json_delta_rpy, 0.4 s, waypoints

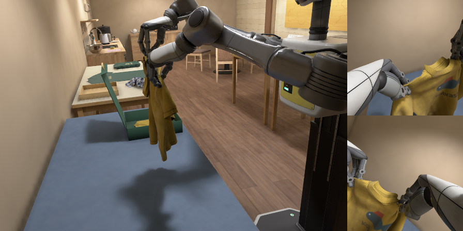R 706 -87 514, 33 6 -94, 92 18 34, 0, tips 17 39 133, 26 52 135, 6 53 136, -11 51 132. L 702 82 449, 6 -49 -87, -100 0 -7, 0, tips 17 -43 135, 27 -55 136, 8 -52 136, -11 -51 132. Base. Camera 833 927 649, -19 -91 -36, -97 22 -7

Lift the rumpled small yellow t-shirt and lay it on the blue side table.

{"right": {"position": {"x": 4.3, "y": -6.1, "z": -6.8}, "rotation": {"roll": 0.0, "pitch": 0.1, "yaw": -0.9}, "thumb": {"thumb_x": 5.7, "thumb_y": 41.5, "thumb_z": -22.8}, "index": {"index_x": -8.4, "index_y": -24.0, "index_z": -13.5}, "middle": {"middle_x": -1.1, "middle_y": -14.8, "middle_z": -8.1}, "ring": {"ring_x": 0.0, "ring_y": -0.1, "ring_z": 0.0}}, "left": {"position": {"x": 6.1, "y": 6.5, "z": 16.3}, "rotation": {"roll": 10.7, "pitch": -6.4, "yaw": -1.1}, "thumb": {"thumb_x": 7.0, "thumb_y": -46.0, "thumb_z": -27.0}, "index": {"index_x": -9.7, "index_y": 28.1, "index_z": -15.1}, "middle": {"middle_x": -3.0, "middle_y": 14.8, "middle_z": -8.7}, "ring": {"ring_x": 0.0, "ring_y": 0.1, "ring_z": 0.0}}, "base": {"forward": 0.0, "left": -0.1, "turn_left": 0.0}}
